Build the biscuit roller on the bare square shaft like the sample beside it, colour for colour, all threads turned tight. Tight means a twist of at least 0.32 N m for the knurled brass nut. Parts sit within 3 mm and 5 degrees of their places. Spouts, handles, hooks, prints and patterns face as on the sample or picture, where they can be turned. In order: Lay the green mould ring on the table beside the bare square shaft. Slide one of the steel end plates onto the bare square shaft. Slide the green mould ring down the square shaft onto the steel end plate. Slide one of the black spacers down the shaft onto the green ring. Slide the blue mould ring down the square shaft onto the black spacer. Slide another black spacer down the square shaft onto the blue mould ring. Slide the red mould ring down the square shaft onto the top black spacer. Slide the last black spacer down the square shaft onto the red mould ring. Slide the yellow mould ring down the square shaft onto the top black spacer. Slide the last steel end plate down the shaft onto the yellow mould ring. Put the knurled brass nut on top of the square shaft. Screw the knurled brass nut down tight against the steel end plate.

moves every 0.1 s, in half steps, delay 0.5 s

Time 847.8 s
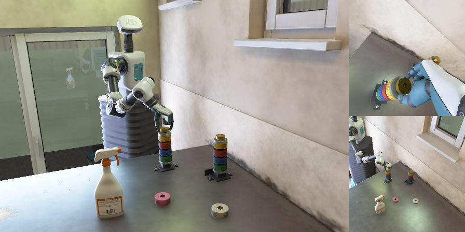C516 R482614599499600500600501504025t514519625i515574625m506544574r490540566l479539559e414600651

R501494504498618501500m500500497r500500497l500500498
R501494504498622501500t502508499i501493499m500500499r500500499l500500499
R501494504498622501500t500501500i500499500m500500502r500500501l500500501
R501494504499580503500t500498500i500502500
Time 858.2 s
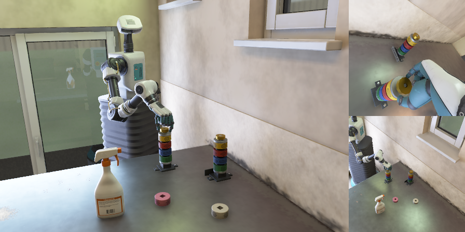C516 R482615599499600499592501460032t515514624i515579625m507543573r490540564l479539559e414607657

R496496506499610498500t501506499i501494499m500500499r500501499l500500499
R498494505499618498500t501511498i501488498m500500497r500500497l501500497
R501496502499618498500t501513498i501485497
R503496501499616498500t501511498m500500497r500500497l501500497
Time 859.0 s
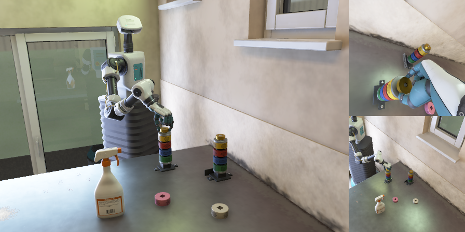C516 R482615599499600500596501471023t515521624i515574625m507543572r490540565l479539558e412606655

R499496503499618503500t500504500i500497500m500500501r500500501l500500501
R499494503499604503500t500499500i500501500
R501494502498526501500t500497500i500503500
R501496502500442500500t501496500i500505500
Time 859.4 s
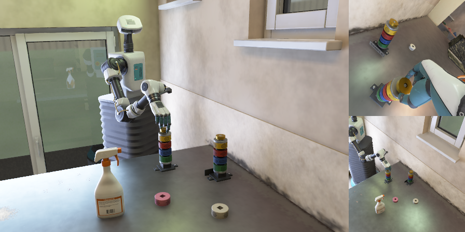C516 R482615599500600500554500416022t515520624i516573625m507543569r490540561l479539556e427612668

R496498501501392502500t501497500
R497496503500380500500m500500501r500500501
R501496504500382500500t500499500i499501500m500500503r500500502l500500502
R504496505500382500500t500499500i499501500m500500504r500501503
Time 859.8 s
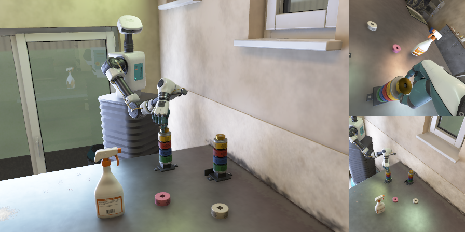C516 R482615599500600500468500405024t514519624i516573626m507543568r491540560l479539555e443606674

R504496505500384500500m500500504r499501503
R501496504502384499500r500500502l500500502
R500496504502382499500r500500502
R500494504502382499500t500504500i500496500l500500502
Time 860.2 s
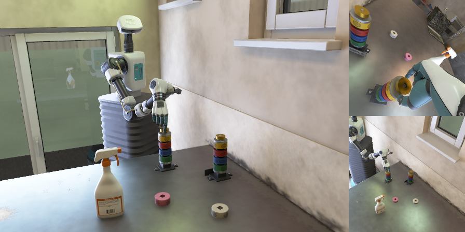C516 R482615598499600500523500403030t515515624i516578626m507543569r491540561l479539555e432612671

R500494504502384499500t500505500i500495500
R501494504502384499500t500505500i500494500
R501494504501416497500t500504500i500499500
R500494506501458497500t500504500
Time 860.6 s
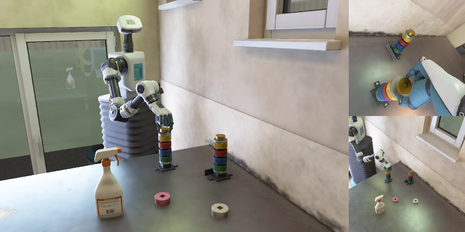C516 R482615599499600499581501441031t515515624i515579626m507543573r490540564l479539557e415609659

R498494505t499503499i500495499
Rt500508498i501489498m500500498r500500498l501500498
Rt501512498i502485497m500500497r500500497
R501496502500514500500m500500497l501500497
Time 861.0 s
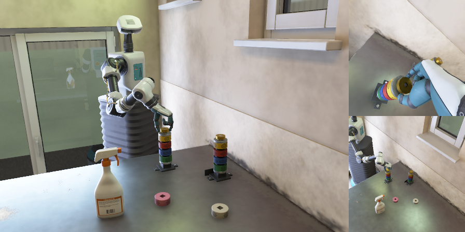C516 R482615599499600499596502527025t515519624i515575626m507543574r490540566l478539560e418597649

R501496502500554500500t500513498m500500497r500500497
R498496501498592501500m500500497r500500497l501500498
R499496503497612499500t501514497i501487497m500500497l500500498
R499496503499618498500t502514497i501486497m500500497r500500497l500500498
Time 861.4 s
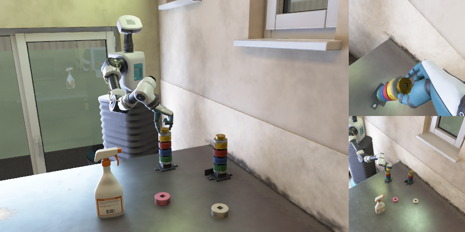C516 R482615599500600500589500545023t515520624i515574625m507543573r490540565l479539559e421593647

R501496502499616498500m500500497l500500498
R500496500499616498500i501485497m500500497r500501497l500501498
R501494502500614500500
R499494503500614500500i501486497m500501498r499501498l500501498
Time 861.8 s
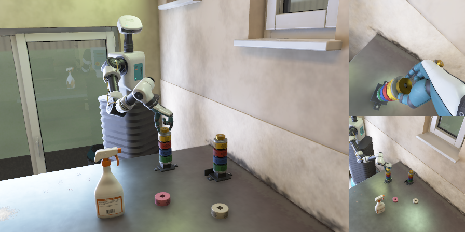C516 R482615599499600500597501522023t515520624i516572625m507543569r490540562l479539556e415599650

R499496503498616501500
R499496503498618501500t501512498i501489498r500501499
R499494503499620503500t500505499i500496499l500500501
R499494503501610502500t500499500i500501500m500499501r500500501
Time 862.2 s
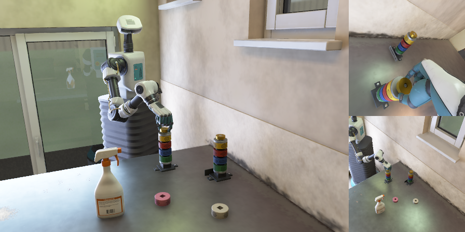C516 R482615599500600500578500437023t516520624i516572625m507543565r491540559l479540553e417610661

R499494503499538503500t500497500i500503500r500499501
R499496503499450503500t500495500i500505500
R497498503501394502500t500495500i500506500m500500504r500500502l501499502
R497496503500380500500t500497500i500504500m500500506r500500502l501498503
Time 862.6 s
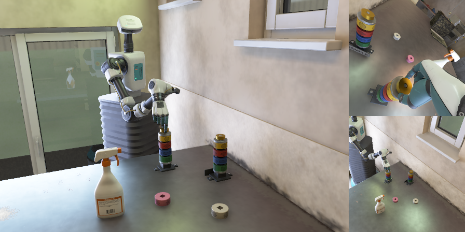C516 R482615599501600500508500400023t516520624i515572625m507544563r490541557l478541552e435611673

R501494502500380500500t500499500m500500506r500499506l501498503
R503496503500384500500t500501500m500500506l500499503
R504496505500382500500r500500504
R502496506502382499500r500500502l500500502
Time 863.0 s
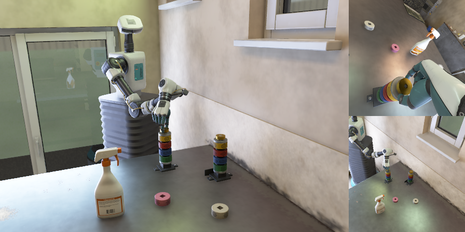C516 R482615598499600500480500402028t515516624i515575625m507543564r490541558l478541553e441608674

R500496504502384499500r500500502
R500496504502382499500t500502500i500498500m499500501l500501502
R500496504502382499500t500505500i500495500
R501494504502384499500
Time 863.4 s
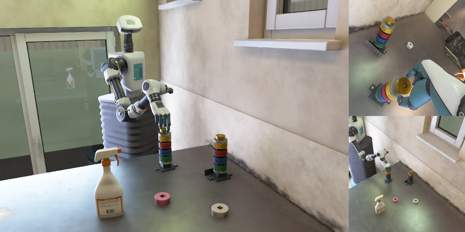C516 R482615598499600499557500418032t515514624i515579625m507543571r491540563l479538556e424612666

R501494504502440499500t500504500i500495500
R501494504501526497500t500504500i499500500
R498496505499590498500t500502500i500498500
R496496506499614498500t501508499i501492499m500500498r500500498l501500498
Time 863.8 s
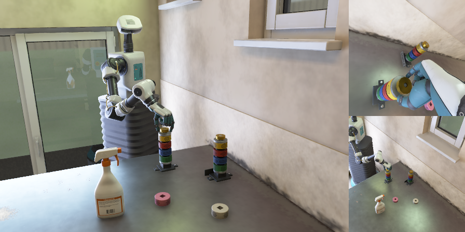C516 R482615599499600499599501486031t515515624i515579625m506543574r491540566l479539559e413604653

R500496504499618498500t501512498i501487498m501500497r500500497
R501496502497616499500t501512498i501485497m501500497l501500497
R501496502497616499500t501514497i501484496m500500497r500500497
R501496502498614501500t502514497m500500497r500500497l500500498
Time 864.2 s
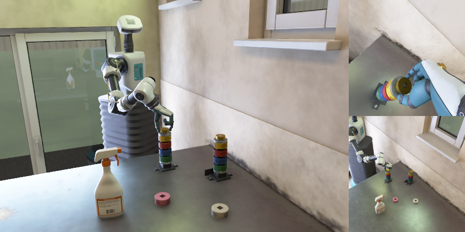C516 R483615598499600500597501524025t515518624i515574626m506543574r491540566l478539560e417597649

R499494503500616500500t502515497m500500497l500500498
R499494503498618501500i502486497m500500497r499500497l500500498
R499494503498620501500t501509499i501492499m500500499r500500499
R499494503499620503500t500502500i500499500m500500501r500500501l500500501
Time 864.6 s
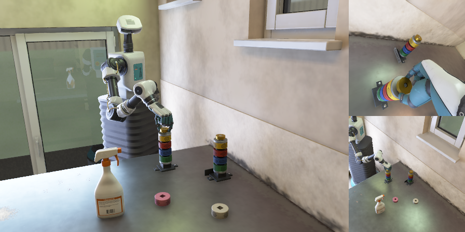C516 R482615599500600500585500447022t514521624i515573626m507543571r491540563l479539557e415609659

R499494503499596503500t500498500i500502500m500500502
R499494503499540503500t500497500i500504500
R499496503498488501500t501496500i500504500
R499496503498464501500t501497500
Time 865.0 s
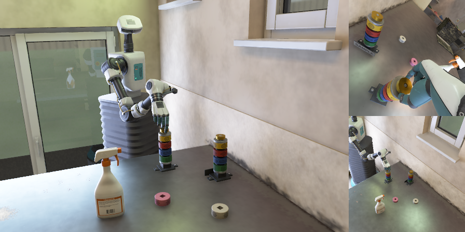C516 R482615599501600500520500402022t515520624i515572625m506543568r490540560l479540555e432612671

R500496504500460500500m500500501r500500501l500500501
R501496504500460500500i499501500m500500503r500500502l500500502
R501498504500448500500m500500504r500501503l500499502
R501498502501420502500i500501500r500501503l500500502
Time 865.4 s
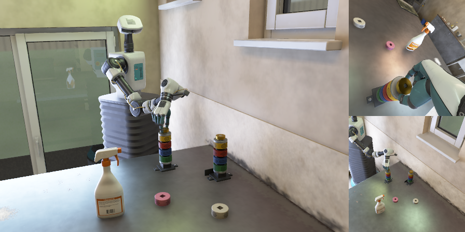C516 R482615599500600500460500408026t514518624i515575625m506543569r491540561l479540555e445605674

R498496501501396502500m500500502r500500502l500500502
R499496503500386500500r499500502
R500496504502384499500
R501496504502384499500r500500501
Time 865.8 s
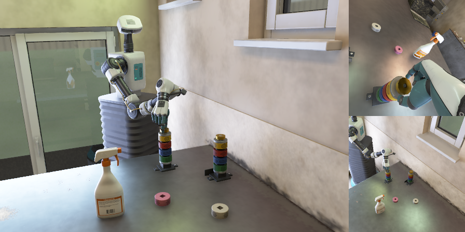C516 R482615599500600499485499401030t514515624i515578625m506543570r491540562l478540556e440609674

R501496504502384499500
R501496504502384499500
R500494504502382499500t501505500i500495500
R500494504502382499500
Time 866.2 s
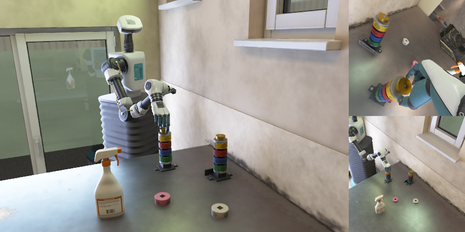C516 R482615598499600499548500412031t514515624i515579625m506543574r490540565l478539559e426612668

R500494504502392499500t500505500i500495500
R500494504501428497500t500504500i500499500
Rt500504500
Rt500504499i501495499r500500499
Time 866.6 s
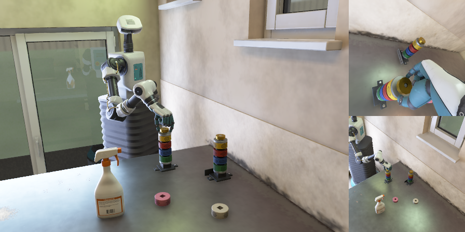C516 R482615599498600499596501474031t514515624i515579625m506543574r490540566l478539559e413605655

R499496503500500500500t500510498i501489498m500500498r500500497l501500498
Rt500514497i501484497m500500497
Rm500500497r500500497l501501497
R501496502500524500500t500516496i502483496m500500497r500500497
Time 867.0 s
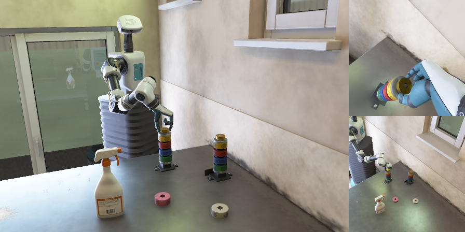C516 R482615599499600500590501543025t516519625i515574626m506543574r490540566l478539559e420594648

R500496500498566501500t500518496i502483496m500500497r500500497l500500498
R500496500498602501500i503483496m500500497r500500497l500500498
R499496503499616498500m500500497r500500497l500500498
R501496502499618498500i502483496m500500497l500501498
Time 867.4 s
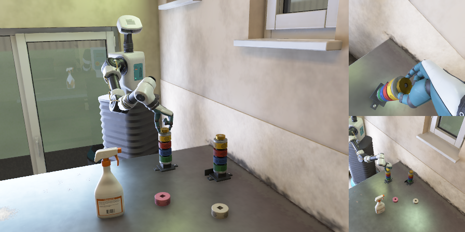C516 R482615599500600500589500545022t516521624i515573625m506543572r490540564l479539558e421593647

R501496502499618498500m500500497r500501498l500501498
R500496500499616498500
R498496501498616501500t502518496m500501498r499501498l500501498
R498496501499616503500
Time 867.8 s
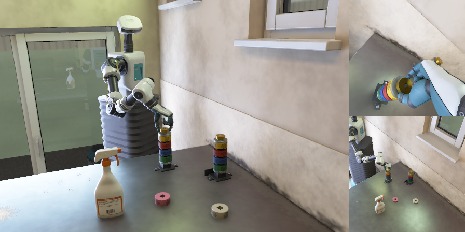C516 R482615599499600500600501507022t516521624i515572625m506543568r490540560l479540555e414600651

R498496501499618503500
R499496503498620501500t501512498i501489498r500501500
R499496503498620501500t500503500i500498500r500500501
R499494503499592503500t500499500i500502500l500500501
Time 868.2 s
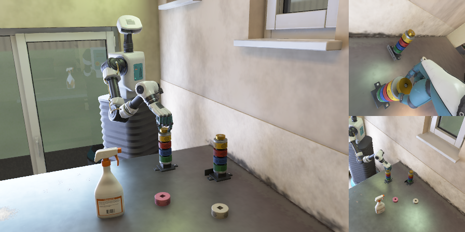C516 R482615599500600500574500433022t515520624i516572625m507543565r491541558l478541552e418611662

R499494503501510502500t500497500i500504500
R499496503501428502500t501495500i500505500m500499502r500500501l500499501
R496498501500386500500i500505500m500499506r500499504l500500501
R497496503500382500500t500497500l501498503
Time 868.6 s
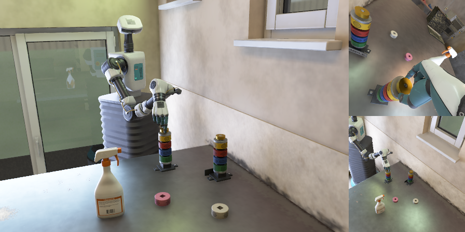C516 R482615599500600500501500400023t515520624i516572625m506544563r490541556l478542551e437611673

R501496504500382500500t500499500m500500506l501499503
R504496505500382500500m500500505r500500502l501497504
R504496505500384500500t500501500r500500502l501498503
R502496506500382500500m500501502r500500502l501499503
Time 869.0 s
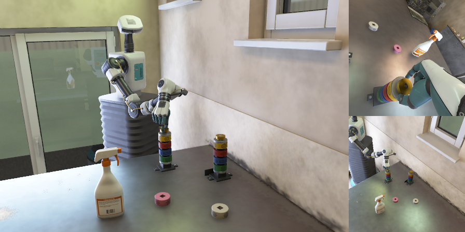C516 R482615598499600500486500401029t515516624i516576625m506544564r490541557l478541552e440609674

R500496506502382499500r500500502
R500494504502380499500t499505500i499495500m500500501r500500503l500501502
R500494504502382499500
R501494504501392497500t500505500i500495500
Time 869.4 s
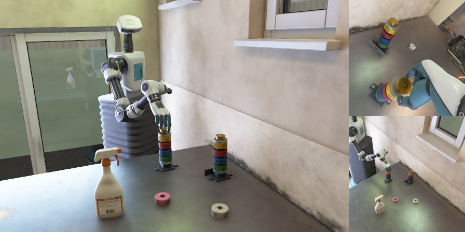C516 R482615598499600500554500416032t515514625i516579625m506543571r490540561l478540555e422612665

R501494504501464497500t500504500i500495500
R500494504499548498500t500499500i500499500
R498496505499602498500t500507499i501494499m500500499r500500499
R498494505499616498500t502514497i502487497m500500497r500500497l500500498
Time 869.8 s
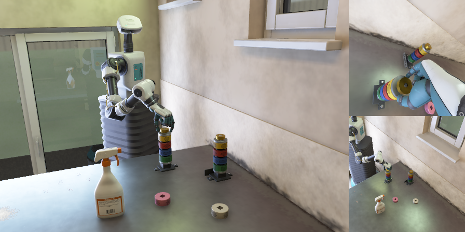C516 R482616599498600499598502481032t515515625i515579625m506544574r490540564l479538558e413603652

R501494502499618498500t502519496i502481496l501500497
R501496502499616498500t502517496i502481495m500500497r500500497
R501494502499616498500t502518496i502480495m500500497r500500497l501501497
R501494502498614501500m500500497r500500497
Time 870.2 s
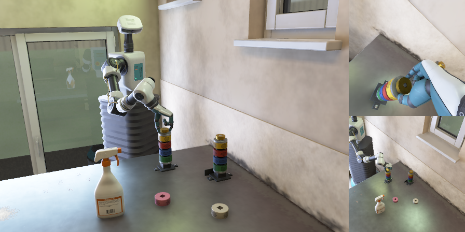C516 R482615599499600499598501519025t515518625i515574626m506543574r490540566l479539560e415598649

R501494502498618501500m500500497r500500497l500500498
R499494503498618501500i502482496m500500497l500500498
R499494503500618500500t501509499i501492499m500500499r500500499l500500499
R499494503501620502500t500499500i500501500m500500502r500500501l500500501
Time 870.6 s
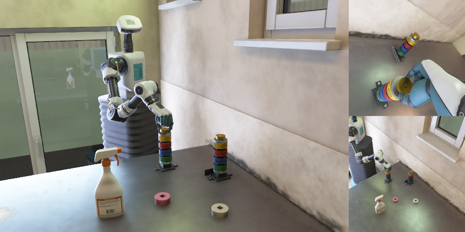C516 R482615599500600500581500442022t515521624i516572625m507543571r490540563l479539557e416610660

R501494502499564503500t500498500i500502500
R501496502499472503500t500496500i499504500
R497498503501406502500t501495500i500505500m500500502r500500502l501500502
R497496503500384500500i500504500m500500503l500500502
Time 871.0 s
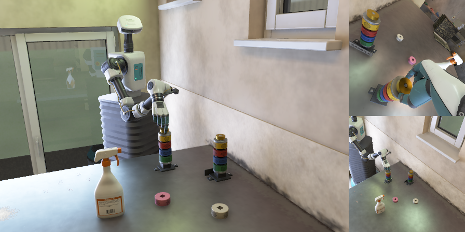C516 R482616599501600500515500401022t515520624i516572625m507543567r490540560l479540554e434612672

R500494504500380500500t501498500m500500504r500500502l500500503
R503496503500382500500i499501500r500500502
R504496505500384500500t500501500m500500502r500500502l500500502
R502496506500384500500r500500502
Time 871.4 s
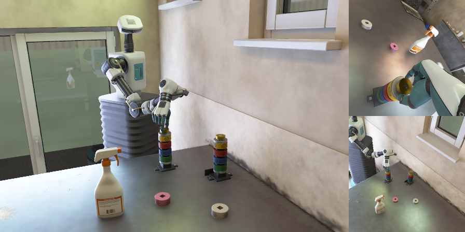C516 R482615599500600500475500403027t514517624i516575626m507543569r490540560l479540555e442608674

R500496506502382499500r500500502l500500501
R501496504502382499500m500500501
R501494504502380499500t500505500i500495500
R501494504502382499500
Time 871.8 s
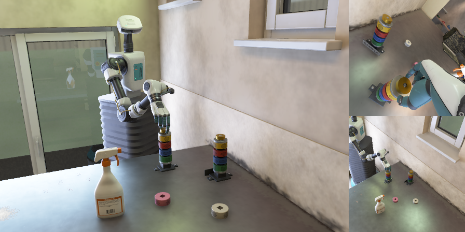C516 R482615599499600500553500415032t515514625i515579626m507543573r490540563l479539558e425612667

R500494504502402499500t500505500i500494500
R500494506501442497500t499505500i500494500
Rt499500500i500499500
Rt500506499i501494499m500500499r500501500
